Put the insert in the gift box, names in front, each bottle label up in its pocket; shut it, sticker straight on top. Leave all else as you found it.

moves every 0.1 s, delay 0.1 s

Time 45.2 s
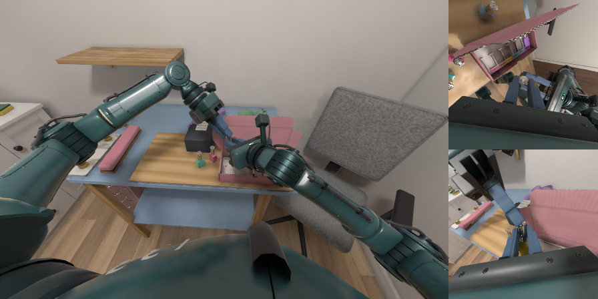C544 R505581342454539580587502549017e591592268 L503578342563572471553433447023e412559313

hold
L498497503502500501500
L494493509504500502500e499490502
R501502501498501499500 L491495514507501504510
R505507503494504498500 L489504514511501507500
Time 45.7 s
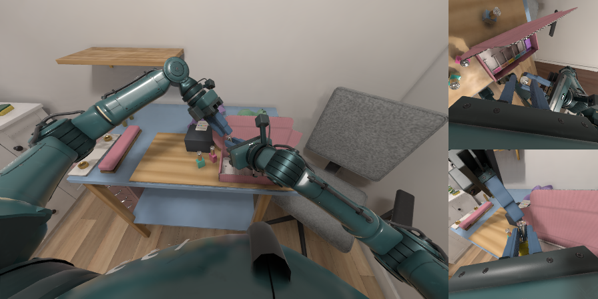C544 R505582342454539580587502549017e591592267 L502576345561575474554437444030e412557314

R509511504490507498500e497496508 L489512513513502508500
R511514505488509497500 L489515512514502509500
R513516507486510496500 L489516512515501509500
R514517507484510496500 L490516511515501509500
R514517506484510496500 L490517511514502509500
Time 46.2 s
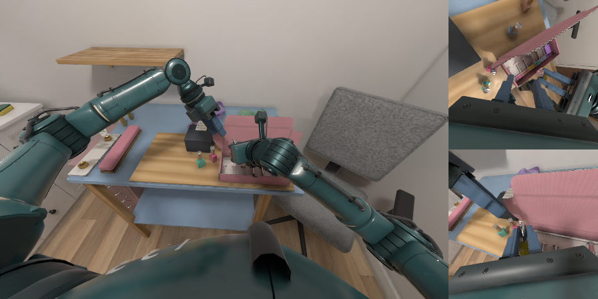C544 R511589345469558575594506534017e588590271 L496583352548588494560462430040e410554314

R513517505485510496500 L490517511514502509500
R513516505485510496500 L490516511514502509500
R514516505485511496500 L490515511514502508500
R514516505485511496500 L491513509512501507500
R513516505485510496500 L494510507510501506500
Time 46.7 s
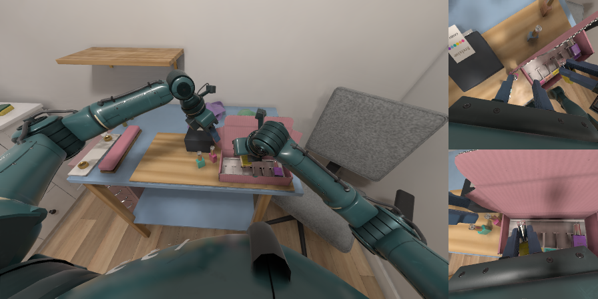C544 R518598348487579559599507514017e582588277 L491592358534593516561491421040e408554312

R513517505485510496500 L497506504506501504500
R513516504485510496500 L498503501
R511515503487509497500 L499501500
R507515502491506498500
R504511501494504499500
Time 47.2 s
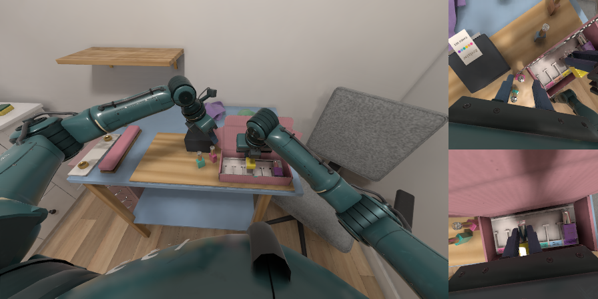C544 R525607350500593537600502495017e576585282 L489594359529593523561500420040e407555312

R502505500
hold
hold
R500510503502501499500 L499511501500499500492
R499519507503502499500 L498521501500499500490
